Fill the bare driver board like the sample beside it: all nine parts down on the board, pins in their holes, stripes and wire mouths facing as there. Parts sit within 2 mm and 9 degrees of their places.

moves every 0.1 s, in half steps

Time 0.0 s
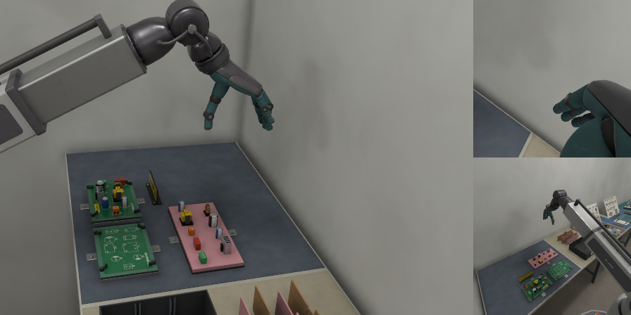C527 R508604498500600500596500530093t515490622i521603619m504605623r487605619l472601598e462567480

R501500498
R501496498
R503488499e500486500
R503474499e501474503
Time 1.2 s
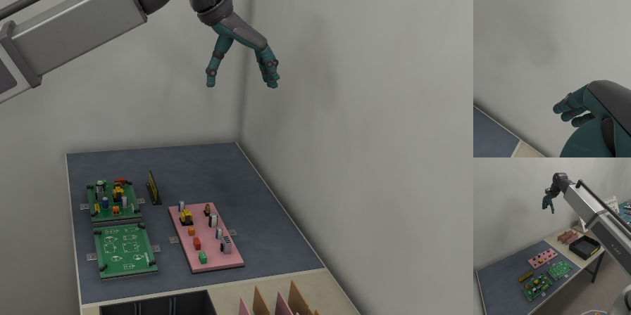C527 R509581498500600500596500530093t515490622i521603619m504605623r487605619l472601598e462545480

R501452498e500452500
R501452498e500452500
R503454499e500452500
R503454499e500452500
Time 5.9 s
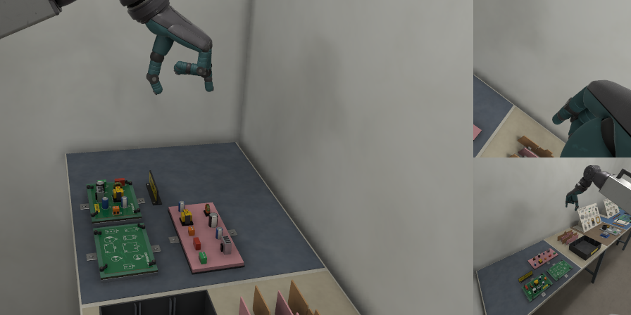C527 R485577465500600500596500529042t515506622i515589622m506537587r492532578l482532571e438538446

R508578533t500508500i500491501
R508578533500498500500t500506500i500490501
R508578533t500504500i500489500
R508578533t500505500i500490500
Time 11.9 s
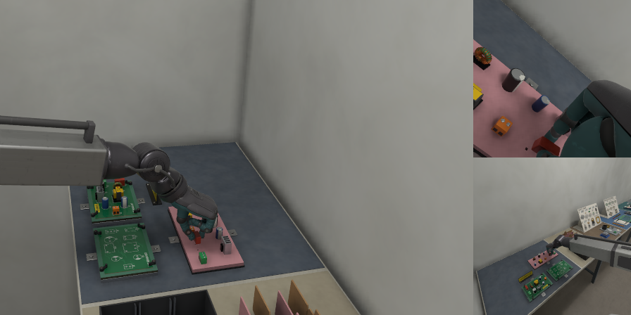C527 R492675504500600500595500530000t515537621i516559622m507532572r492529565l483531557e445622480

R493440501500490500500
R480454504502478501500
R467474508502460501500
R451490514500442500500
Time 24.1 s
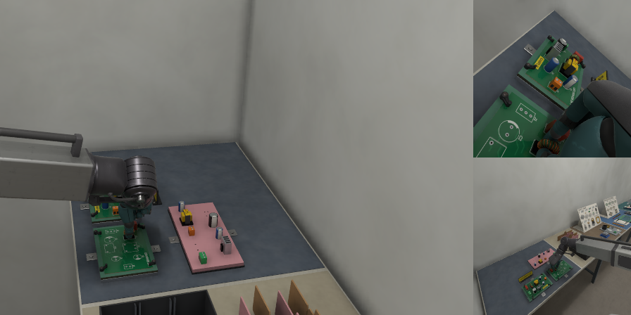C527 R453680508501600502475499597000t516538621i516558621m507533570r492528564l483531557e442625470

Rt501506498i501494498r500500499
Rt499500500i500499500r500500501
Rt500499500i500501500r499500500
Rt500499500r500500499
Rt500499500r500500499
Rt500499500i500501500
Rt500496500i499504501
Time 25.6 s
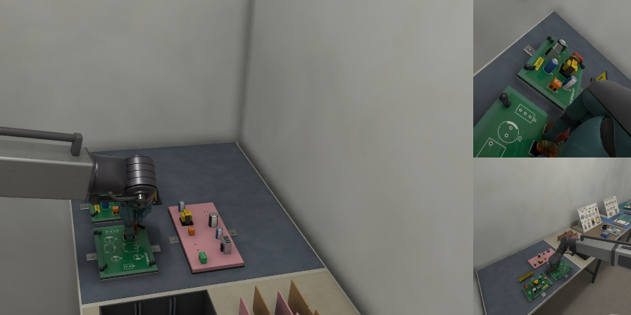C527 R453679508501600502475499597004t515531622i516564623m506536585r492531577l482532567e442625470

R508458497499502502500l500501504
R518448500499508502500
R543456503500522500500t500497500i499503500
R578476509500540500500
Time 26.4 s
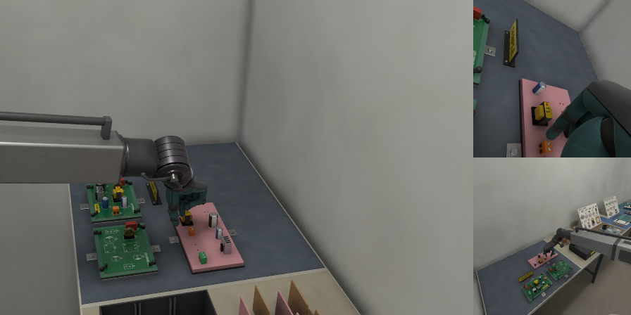C527 R485669511499600500533501595009t515528622i515567623m506536586r492532578l482532570e456616472

R625506513501568498500
R611518510501560498500
R581526508499544497500
R545528504499524497500
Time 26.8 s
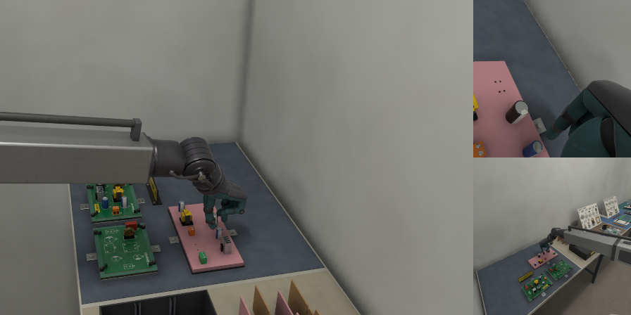C527 R506674513499600500565501576009t515528622i515567623m506536586r492532578l482532570e468620479

R517520502499510497500
hold
R501502498
R501500498501500498500
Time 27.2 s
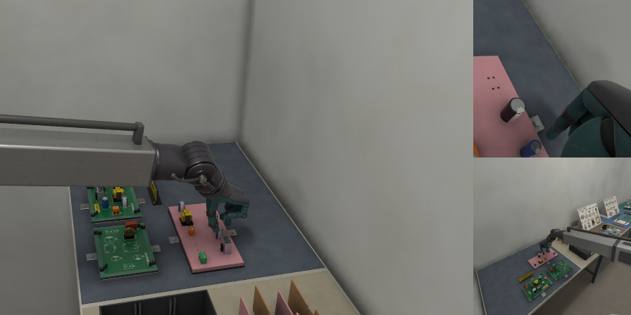C527 R506675513500600500567501575009t515528622i515567623m506536586r492532578l482532570e468621479

hold
hold
R497510501
R494520504t500502500
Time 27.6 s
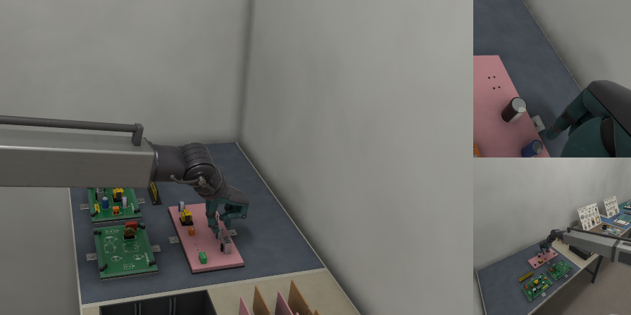C527 R506676513500600500567500575009t515528622i515567623m506536586r492532578l482532570e468622479

R493524505
R496520505t501507498i501495499m500500499r500499498l500500499
R496514503t500503500i500499500m500500501r500500499l500500501
R500508500t500501500i500499500
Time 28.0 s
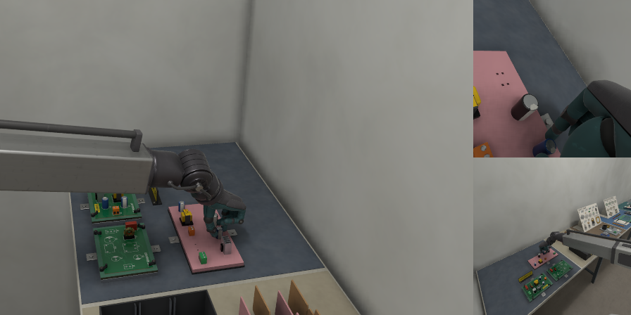C527 R505680514500600500567500575003t515532621i516565623m506536587r492531578l482532570e467626480

R501504498m500500501
Rt500501500
Rt501507498i501495499m500499497r500499497l501500498
Rt500502500i500499500m500500499r500499500l500500501
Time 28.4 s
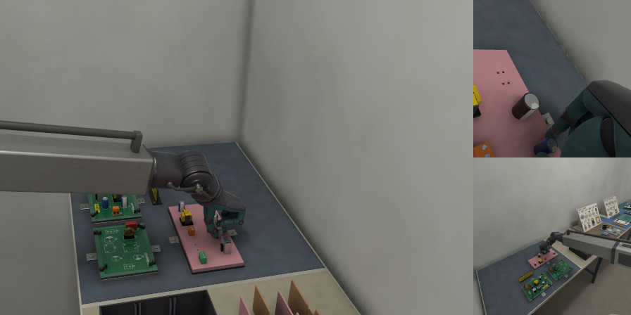C527 R505680514500600500567500575000t516534621i516563622m506536586r492531577l482532569e467626480

Rt499503501i500497500l500500501
Rt500501500i500501500l500500501
Rt501507497i501494499m500499498r500499497l501500498
Rt502513494i502489497m500498496r500499496l502499496
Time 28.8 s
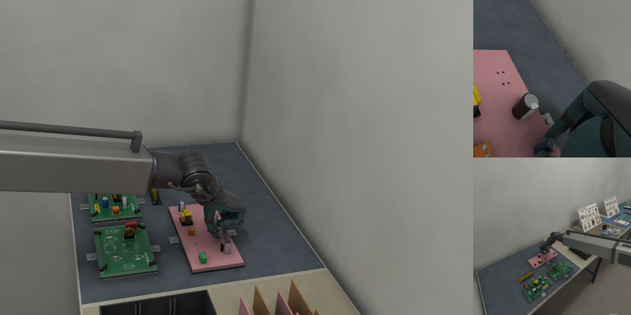C527 R505680514500600500567500575000t515536621i516563622m506535585r492530577l482532569e467626480

Ri502488497m500498496r500499496
Rt501513495i502485496m500498496r500499496l502499496
Rt501512496m500499496r500499496l501499496
Rm500499496r500499496l501499496
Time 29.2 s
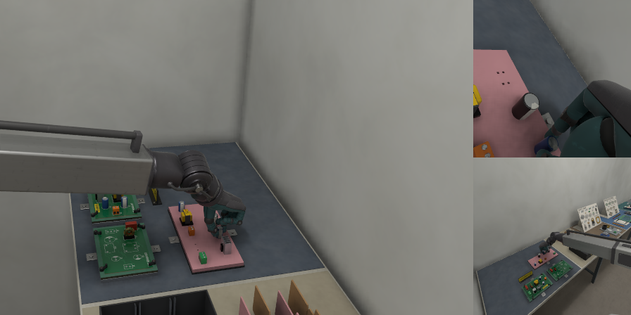C527 R505680514500600500567500575000t515537621i516562622m506533580r492529573l483530564e467626480

Rt501513496m500499496r500499496l501499496
R501498498m501499496r500499496l501500497
R501486498m501499496r500499496
R501470498m500499496r500499496l500501498
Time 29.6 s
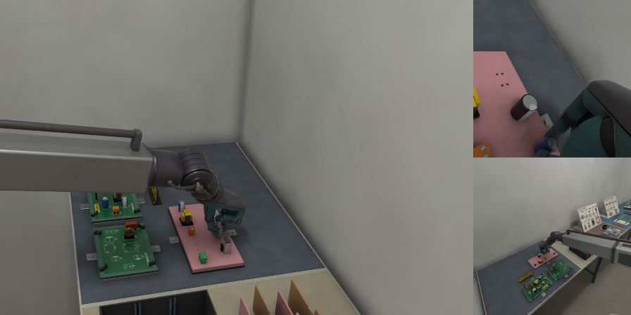C527 R505678514500600500567500575000t515537621i516562622m507532575r492528569l484530560e467625480

R501450498
R495438496m500500497r500500497l500501499
R478448487
R457464474501498498500
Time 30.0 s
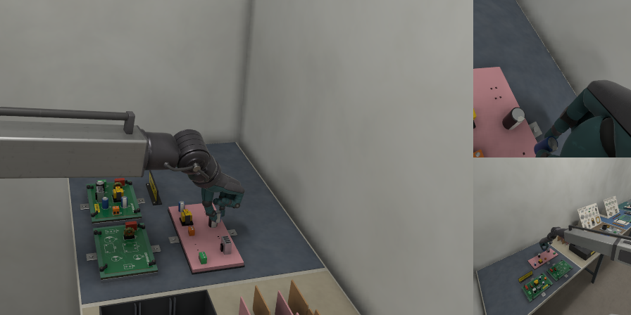C527 R502668513501600500566500575000t515537621i516562622m507532572r492528566l483531558e465616479

R429484458503496499500m500500498r500500497l500500499
R410494447504494497500
R400498440504494497500
R396500440504494497500
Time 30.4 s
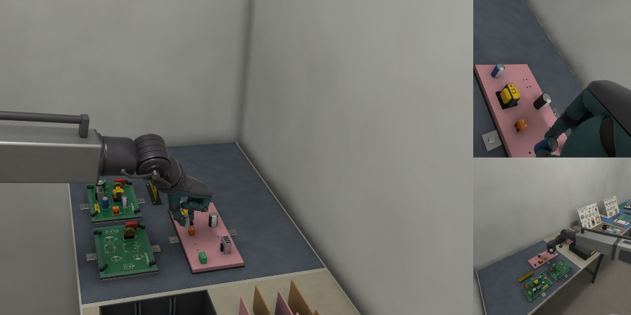C527 R480666500504600503563495577000t515537621i516562622m507532570r492528565l483531556e441614465

R398500441503494499500
R401502443503494499500
R419508451503496499500
R438518463501496498500
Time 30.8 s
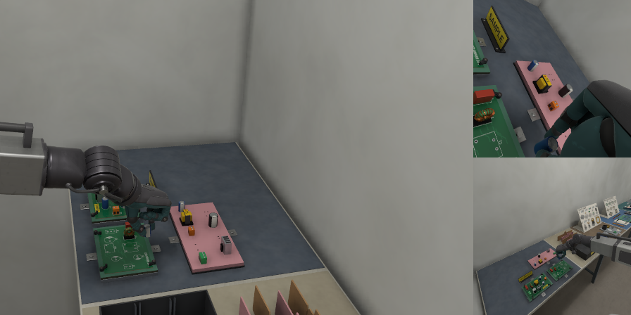C527 R464667491505600505561493579000t515537621i516562622m507532570r492528564l483531556e427615456

R466536479
R487546491
R499542497
R500528500
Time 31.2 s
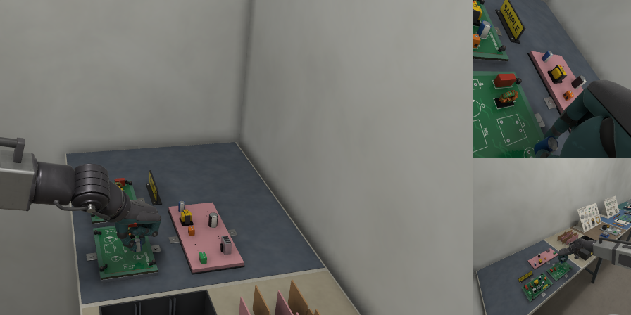C527 R461676489505600505560493580000t515537621i516562622m507532570r492528564l483531556e422621453

R500516500
hold
hold
hold
R503500499499500502500
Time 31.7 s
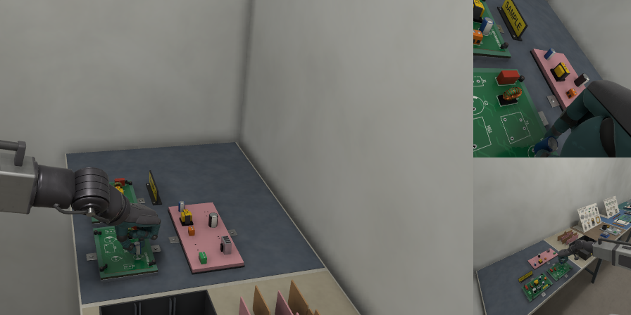C527 R461677490505600504560493580000t515537621i516562622m507532570r492528564l483531556e422623454

R503504499496498505500
R503508499495498506500
R503508499
R501508498
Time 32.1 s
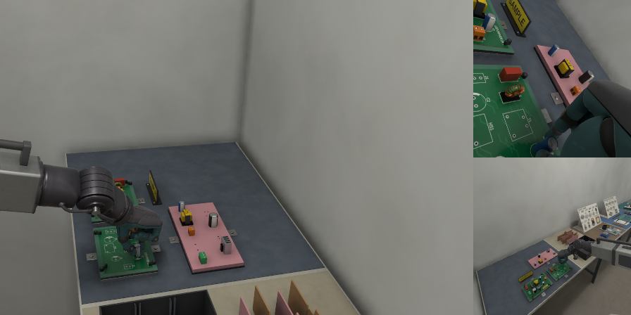C527 R461678490502600502559497580000t515537621i516562622m507532570r492528564l483531556e424623455

R500510500
hold
R503504499
hold
hold
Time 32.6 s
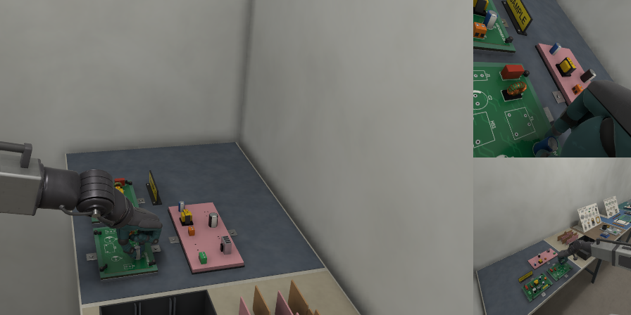C527 R461679490502600502559497580000t515537621i516562622m507532570r492528564l483531556e424624455

hold
Rt500507498i501493499
Rt499500500i500501500r500500501
Rt500499500r499500500
Rr500500499
Rt500499500i500501500r500500499
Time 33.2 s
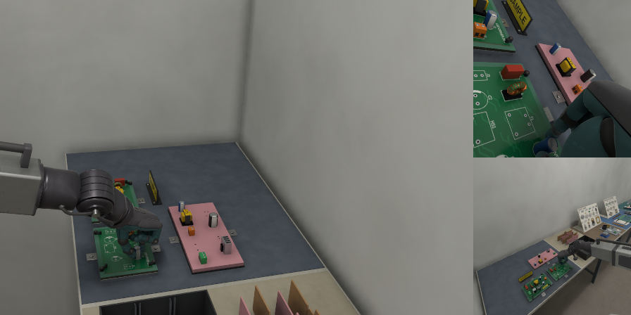C527 R461679490502600502559497580000t515535622i516564622m507532570r492528565l483531556e424624455

hold
Rt500495500i500505500m500500501r500500501l500500501
Rt500491500i500507500m500500506r500500503l500500502
Rm499502511r499502507l500500508
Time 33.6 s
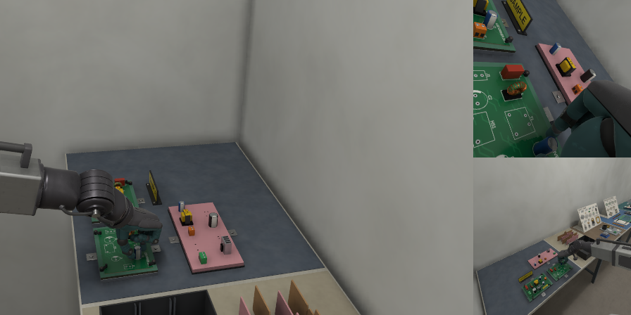C527 R461679490502600502559497580005t515531622i516568623m507532572r492528566l483531557e424624455

Rm499501508l500500508
Rm500501504r500501505l499501509
Rt500499500i499499500m500501503r500501503
Rm500501503r500501503l500501505
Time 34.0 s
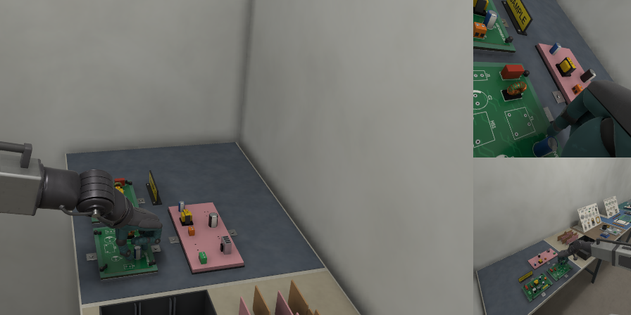C527 R461680490502600502559497580012t515526622i515571623m507534581r492530574l482531567e424624455

Rm500501503r500501503
Rm500501503r500501503l500501502
Rm500501503l500501502
Rm500501503
Rm500501502
Rm500501502
R501492498
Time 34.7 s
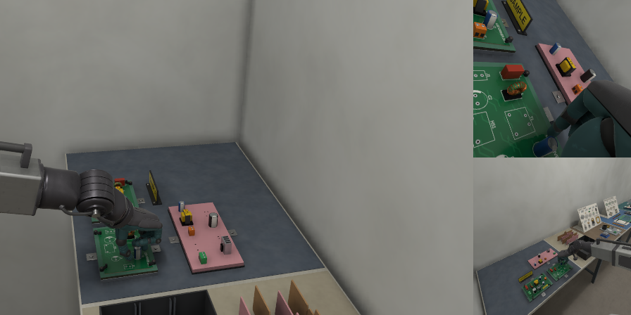C527 R461679490502600502559497580012t515525622i515570623m507536586r492531578l482532570e424624455

R501476498
R505460504
R510450512500504500500
R523458534500516500500t500498500i500502500
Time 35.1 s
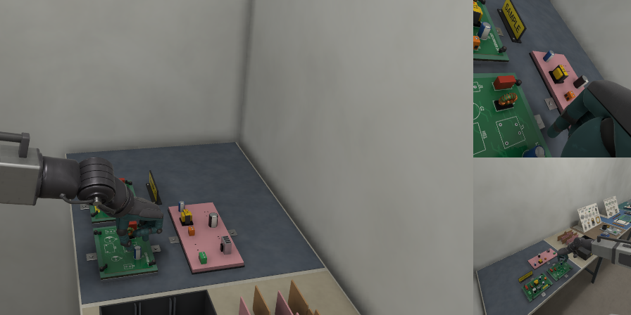C527 R462672491502600502560497580013t515525622i515570623m507536587r492531578l482532570e424618456

R542476561499530502500
R559492585499542502500t500498500
R569498601499548502500
R571506606500550500500
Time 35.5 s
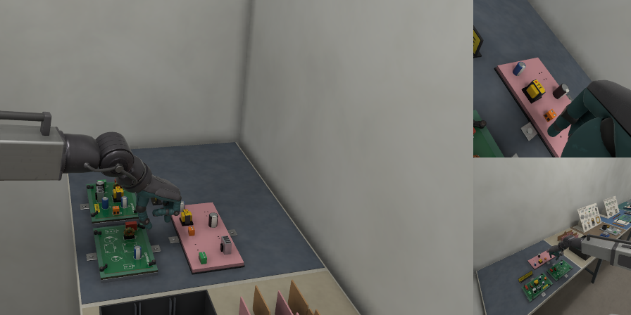C527 R472669507501600500579499561016t515523622i515572623m507536587r492531578l482532570e431616474

R570516603500550500500
R560522587500544500500
R542522561500530500500
R524518534500518500500
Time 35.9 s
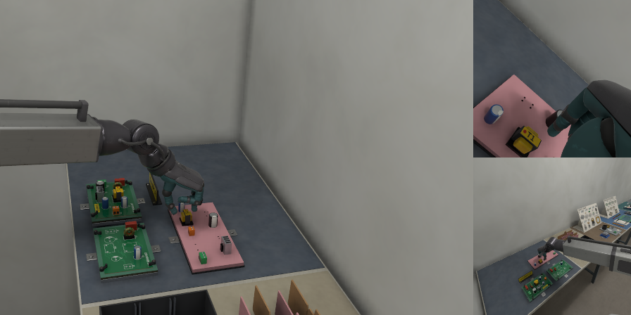C527 R484673525500600500594500534016t515523622i515572623m507536587r492531578l482532570e439619497

hold
hold
hold
hold
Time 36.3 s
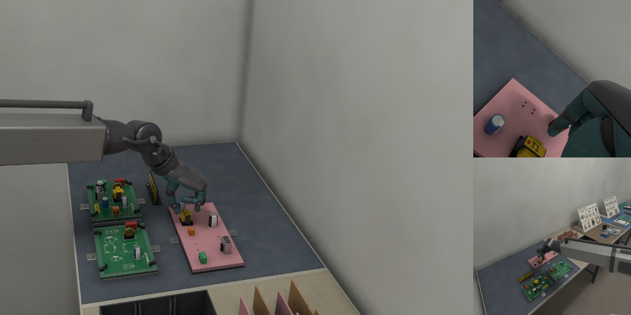C527 R485674526500600500595500531016t515523622i515572623m507536587r492531578l482532570e440620500

R501512503
R499522506t500502500i500498500
R498526508
R497524505i500496500
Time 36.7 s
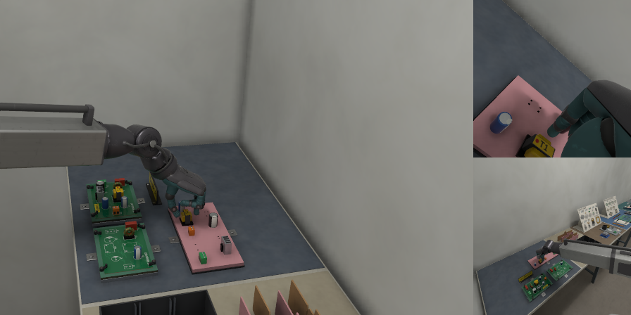C527 R485678528500600499595500531014t515524622i515571623m507536587r492531578l482532570e440623501

R498518504t500501500i500495500
R500510500t500502500i500498500
R501504498502500501500
hold
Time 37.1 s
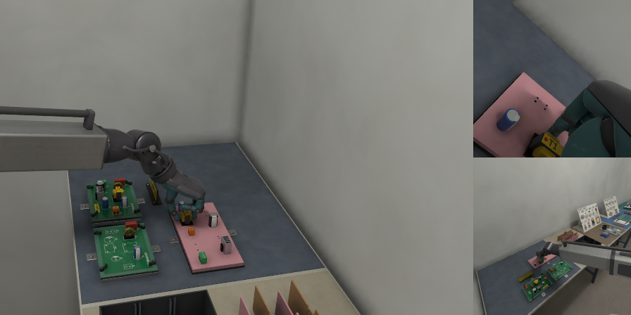C527 R484680528500600500595500531011t515526622i515568623m507536587r492531578l482532570e440626501

Rt500502500i501495499
Rt500504500
Rt500504500
Rt500502499i500502500
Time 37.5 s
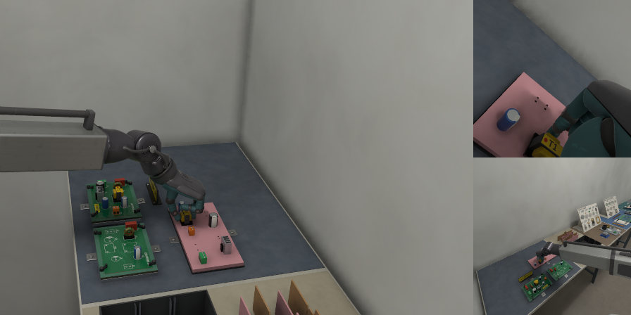C527 R484680528500600500595500531008t515528622i516565622m507536587r492531578l482532570e440626501

Rt501507498i501496500m500500498r500500498l501500499
Rt501512496i501489498m500498496r500499496l502499496
Rt501513496i502485497m500498496
Rt501513496i502485496m500498496r500499496l502499496
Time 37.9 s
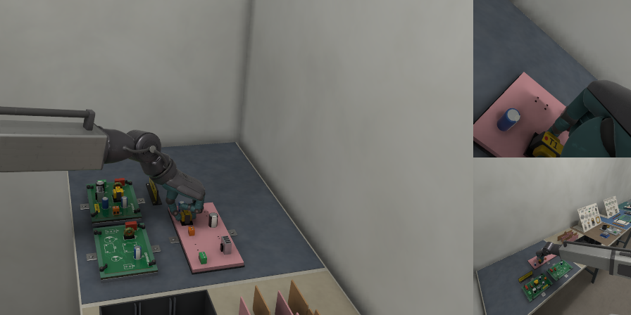C527 R484680528500600500595500531005t515530621i515565623m507535584r492530575l483531567e440626501

Rm500498496r500499496l501499496
Ri502486497m500498496r500499496l501499496
Rt501514496m500499496r500499496l501499496
R501492498m500499496r500499496l501500497
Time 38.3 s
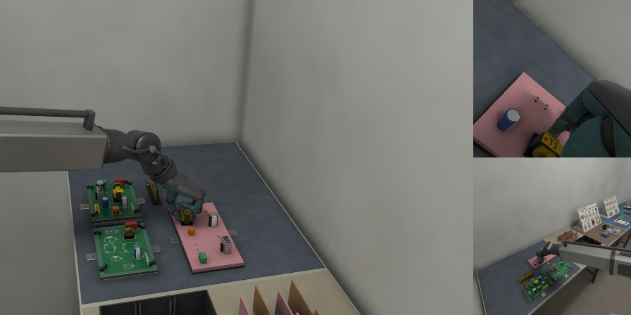C527 R484680528500600500595500531004t515530622i516565623m507532579r492529571l484530562e440626501

R501476498m500499496r500499496l501500497
R501456498m500499496r500499496
R501438498m500499496r500499496l500500498
R491440487
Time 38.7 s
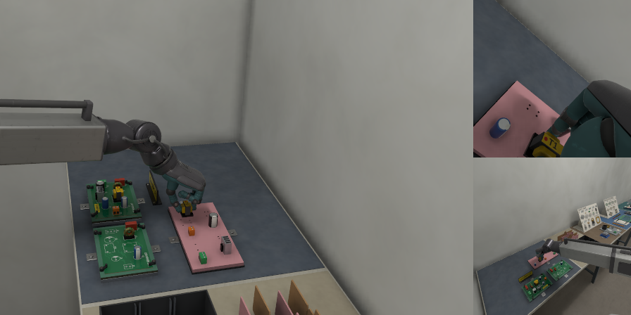C527 R484672528500600500595500531003t515530622i516565623m507531574r492528567l484530558e439619501

R473456469m500500497r500500497l500501499
R450476447
R431490426
R421498412m500501498r499501498
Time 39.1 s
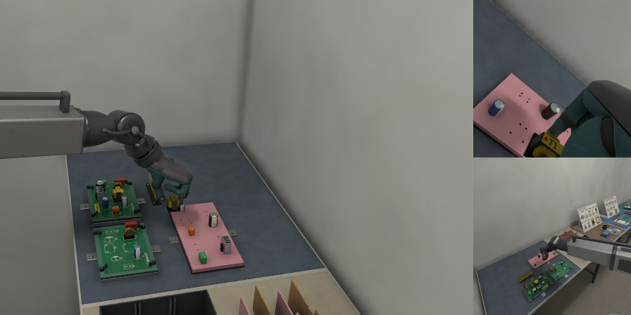C527 R475666518500600500595500531003t515530622i516565623m507532572r492528565l483531557e430613491

R418500408
R425504416
R438510432
R457524452
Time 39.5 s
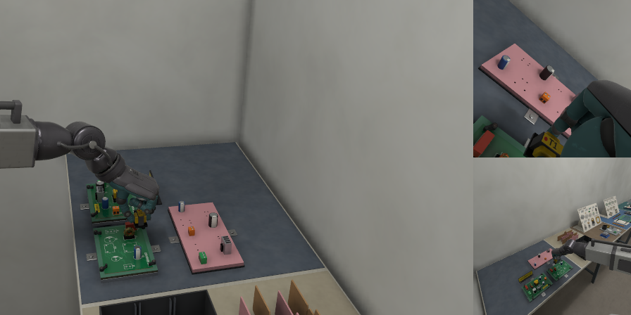C527 R459667502500600501595500531004t515530622i516565623m507532570r492529565l483531557e413613475

R477540473
R494546490
R501538498
R503522499
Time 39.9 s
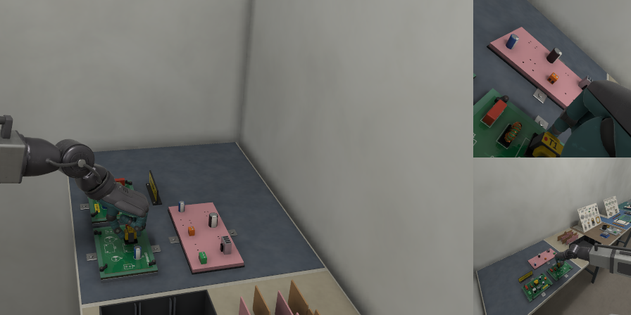C527 R456675498500600500595500531004t515530622i516565623m507532570r492529565l483531557e411620472

hold
R501502498
hold
hold
R501502498501502498500
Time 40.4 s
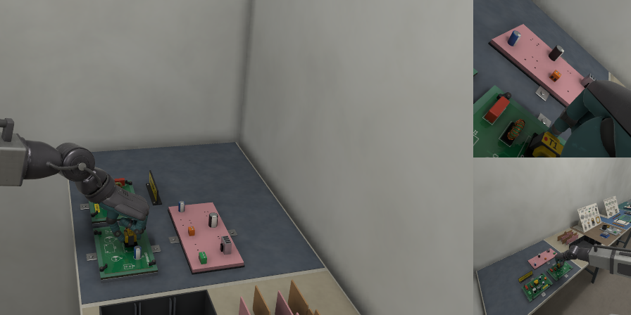C527 R456677498500600500595500531004t515530622i516565623m507532570r492529565l483531557e411621472

R501506498
R501510498503502499500
R501510498
R501508498
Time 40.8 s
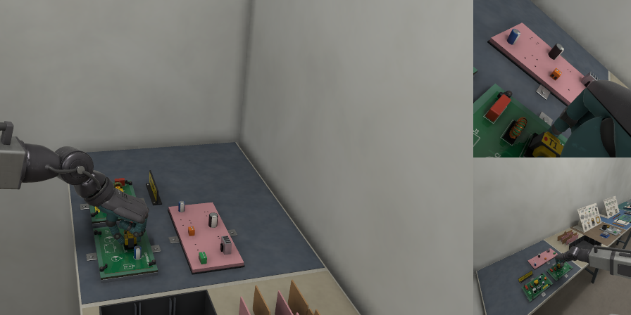C527 R456678498501600501595499530004t515530622i516565623m507532570r492529565l483531557e410623472

R503508499
R503508499t503513496r500500498
hold
hold
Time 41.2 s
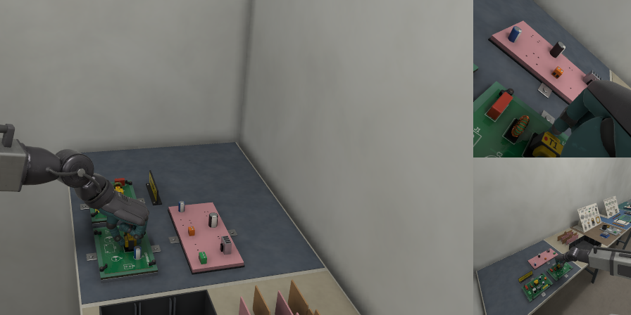C527 R456680498501600501595499530004t516530622i516565623m507532570r492529564l483531557e410624472

Rt501510497i501489498
Rt500503499i500496499r500500499
Rt499500500i500501500r500500501l500500501
Rt500499500r499500500l500500501
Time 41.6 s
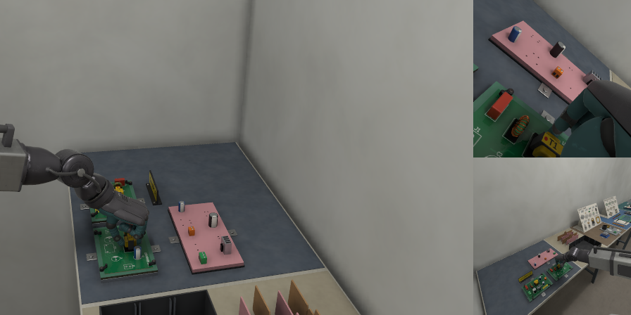C527 R456680498501600501595499530005t515529622i515566623m507532570r492529565l483531557e410624472

Ri500501500r500500499l501500500
Rt500499500r500500499l500500499
Rt500497500i500503500
Rt500494500i500506500m500500504r500500503l500500504
Rt500495500i500505500m500500507r500499505l500500509
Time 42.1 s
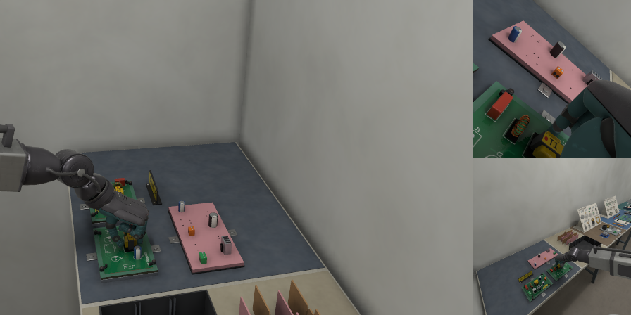C527 R456680498501600501595499530010t515526622i516570623m507532571r492528565l483531557e410624472

Rm500502511r499502509l500500506
Rm500502506l500501508
Rm500501504r499501504
Ri500499500m500501503r500501503l500501506
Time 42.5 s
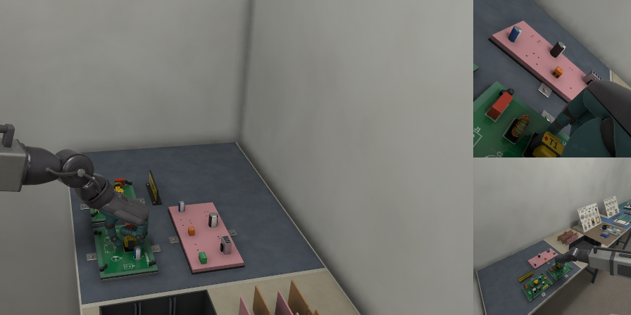C527 R456680498501600501595499530016t515523622i515573623m507534580r491530575l482531566e410624472

Rr500501503
Rm499501503
R501498498m499501503l500501502
R501486498m500501503
R503472499m500501503
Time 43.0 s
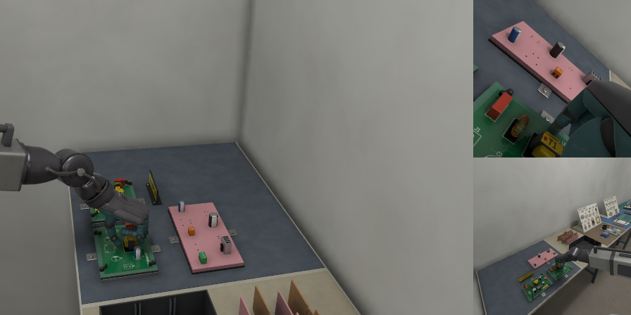C527 R456679498501600501595499530016t515523622i516572623m506535585r491531578l482532570e410623472

R508458502m500501502
R517450506t500502500i500501500
R540462518t500505500i500498500
R566480528
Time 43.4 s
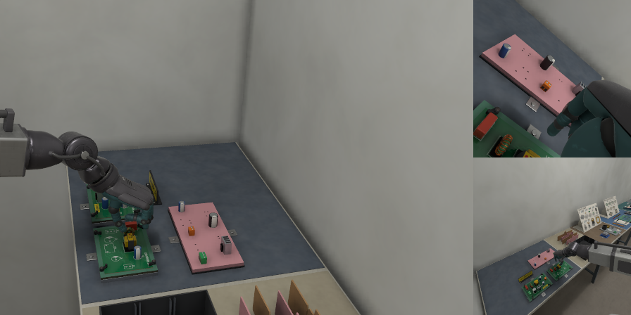C527 R461670501500600501595499530013t515526622i516571623m506536586r491531578l482532570e417615476

R592496540497500501500t500504500
R602500546497498501500i500498500
R601504548
R591510542t500501500i500498500
